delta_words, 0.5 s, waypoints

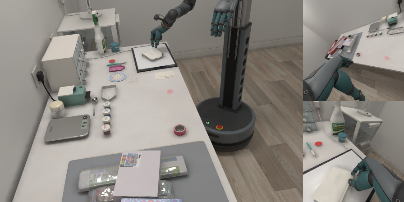R -39 661 1520, -23 93 -27, -60 8 80, 4, tips 15 33 125, 15 61 126, 6 43 74, -10 40 66, -22 39 60. L 250 410 1065, 0 100 0, 62 0 79, 96, tips 15 12 123, 21 -106 124, 4 -106 125, -13 -107 122, -28 -104 102. Camera 1459, -5 58 82, 100 9 0

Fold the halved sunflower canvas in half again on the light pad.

R right 2 down 9 near 5 tipnear 5 cw 7 tipright 4 close 1t500500500i500500500m500500499r500500500l500499500 L right 0 tipaway 0
